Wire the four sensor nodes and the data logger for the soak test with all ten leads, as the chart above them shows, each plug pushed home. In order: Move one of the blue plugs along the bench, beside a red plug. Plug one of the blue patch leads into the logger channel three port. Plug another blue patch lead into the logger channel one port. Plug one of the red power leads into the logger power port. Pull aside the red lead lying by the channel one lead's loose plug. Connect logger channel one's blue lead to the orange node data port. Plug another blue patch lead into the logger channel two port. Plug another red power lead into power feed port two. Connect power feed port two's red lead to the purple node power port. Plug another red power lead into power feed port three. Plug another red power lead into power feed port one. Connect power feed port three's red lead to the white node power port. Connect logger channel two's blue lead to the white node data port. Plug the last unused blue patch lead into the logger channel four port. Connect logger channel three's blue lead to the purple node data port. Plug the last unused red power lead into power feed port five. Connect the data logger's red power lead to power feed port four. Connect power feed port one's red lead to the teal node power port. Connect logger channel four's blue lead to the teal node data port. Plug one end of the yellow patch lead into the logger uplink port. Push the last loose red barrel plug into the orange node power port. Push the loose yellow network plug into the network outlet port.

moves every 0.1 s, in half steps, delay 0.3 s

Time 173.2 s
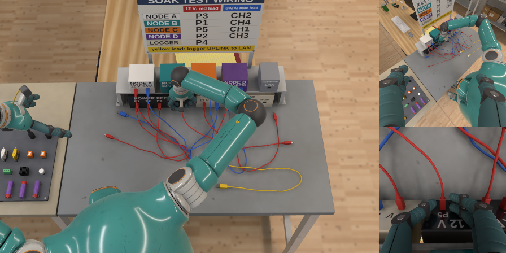C560 R487876490499599512400500494025t500478645i512521647m488521646e546807437 L405752402544578545572501430126t500575645i512426647m488426647e332761354

R562400497
R577412499
R600438498498502501500
R620466500496502500500
R632484499
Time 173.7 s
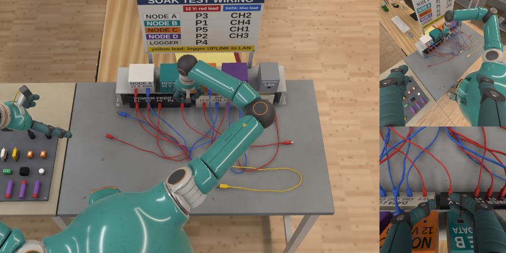C560 R496854486499599512400500494025t500478645i512521646m488521646e552796429 L405752401544578545571501430126t500575645i512426647m488426647e332761354

R635496500497500502500
R637500499497502502500e514470451
R635502500
R620506500497500499500
R608514498
